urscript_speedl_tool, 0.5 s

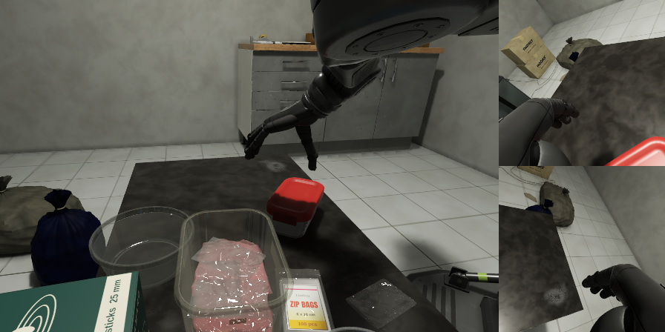R 240 27 739, 0 100 0, -84 0 53, 96, tips 15 -12 123, 21 106 124, 4 106 125, -13 107 122, -28 104 102. L 74 224 571, -2 100 9, 90 6 -44, 96, tips 15 18 120, 21 -112 121, 4 -113 122, -12 -113 119, -28 -108 100. Camera 875, 1 39 92, 100 -2 0

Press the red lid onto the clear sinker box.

speedl(in_tool([0.000, 0.001, 0.000, 0.00, 0.00, 0.00]), a=5) # right
rq_move(0) # right
set_thumb([0.000, 0.000, 0.000]) # right
set_index([0.000, 0.000, 0.000]) # right
set_middle([0.000, 0.000, 0.000]) # right
set_ring([0.000, 0.000, 0.000]) # right
set_little([0.000, 0.000, 0.000]) # right
speedl(in_tool([-0.007, -0.016, -0.014, -0.01, 0.00, 0.00]), a=5) # left
rq_move(1) # left
set_thumb([0.000, 0.000, 0.000]) # left
set_index([0.000, 0.000, 0.000]) # left
set_middle([0.000, 0.000, 0.000]) # left
set_ring([0.000, 0.000, 0.000]) # left
set_little([0.000, 0.000, 0.000]) # left
